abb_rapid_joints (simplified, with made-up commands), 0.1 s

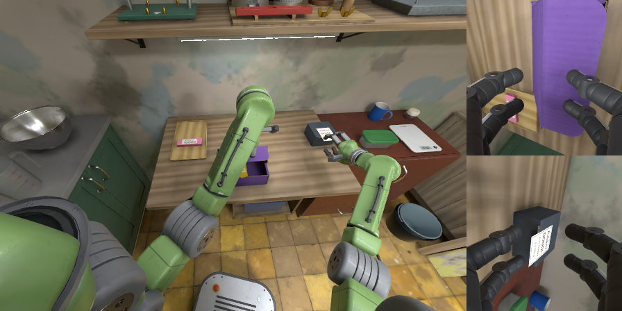R joints 22 -6 64 48 61 -70 -37, 708 -291 136, 83 29 -48, 39 30 87, 44, tips 18 -30 147, 18 29 146, -18 30 146, -18 -30 147. L joints -24 -8 88 55 45 -151 93, 540 64 231, 41 12 -91, -87 -25 -42, 44, tips 18 30 146, 18 -30 146, -18 -30 146, -18 29 147. Torso joints 707. Base. Camera 109 15 689, 63 13 -77, 20 -98 0
T_ROB_R: MoveAbsJ [21.6,-5.7,64.2,47.6,60.9,-69.7,-36.5], v10, fine, tool0;
T_ROB_R: g_MoveTo 43.7;
T_ROB_R: Set_thumb [18.2,-30.3,146.9];
T_ROB_R: Set_index [18.4,29.4,146.2];
T_ROB_R: Set_middle [-18.4,29.6,146.3];
T_ROB_R: Set_ring [-18.4,-29.7,146.6];
T_ROB_L: MoveAbsJ [-24.4,-8.2,87.6,55.2,45.1,-150.9,93.1], v10, fine, tool0;
T_ROB_L: g_MoveTo 43.6;
T_ROB_L: Set_thumb [18.3,30.0,146.5];
T_ROB_L: Set_index [18.4,-29.6,146.5];
T_ROB_L: Set_middle [-18.4,-30.5,146.4];
T_ROB_L: Set_ring [-18.4,29.5,146.6];
Set_torso [706.7];
Set_base [0.0,0.0,0.0];

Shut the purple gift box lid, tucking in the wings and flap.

T_ROB_R: MoveAbsJ [26.0,3.7,55.6,41.2,69.0,-65.9,-42.7], v400, fine, tool0;
T_ROB_R: g_MoveTo 43.6;
T_ROB_R: Set_thumb [18.4,-29.7,146.4];
T_ROB_R: Set_index [18.4,29.6,146.2];
T_ROB_R: Set_middle [-18.4,29.9,146.4];
T_ROB_R: Set_ring [-18.4,-30.0,146.6];
T_ROB_L: MoveAbsJ [-24.4,-8.1,87.7,55.0,45.1,-151.0,93.2], v10, fine, tool0;
T_ROB_L: g_MoveTo 43.2;
T_ROB_L: Set_thumb [18.0,29.6,146.5];
T_ROB_L: Set_index [18.4,-29.4,146.9];
T_ROB_L: Set_middle [-18.4,-30.4,146.5];
T_ROB_L: Set_ring [-18.4,29.7,146.7];
Set_base [0.0,-0.1,0.0];
